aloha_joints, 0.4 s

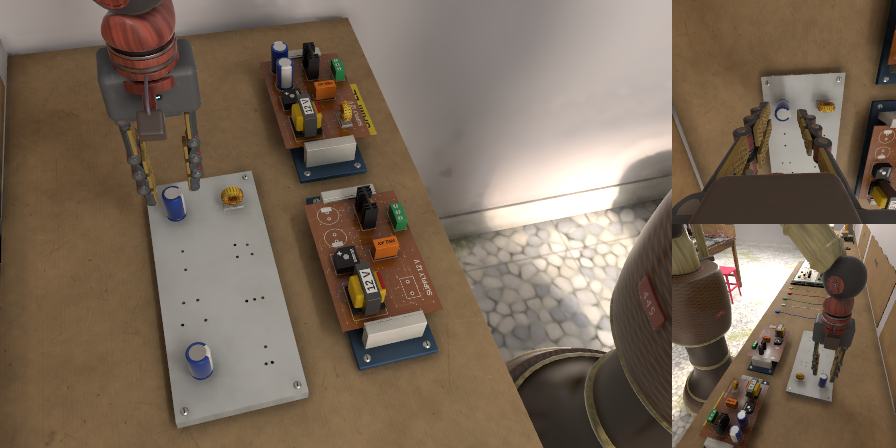R joints 11 49 22 57 0 51 67, 769 -150 86, 1 0 -100, -98 -21 0, 38. Torso joints 262. Camera 638 355 676, -8 -59 -80, -100 5 7
[0.200, 0.863, 0.378, 0.997, -0.003, 0.891, 1.165, 0.28, 0.262]

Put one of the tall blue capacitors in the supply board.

[0.200, 0.896, 0.386, 0.983, -0.001, 0.860, 1.156, 0.13, 0.262]
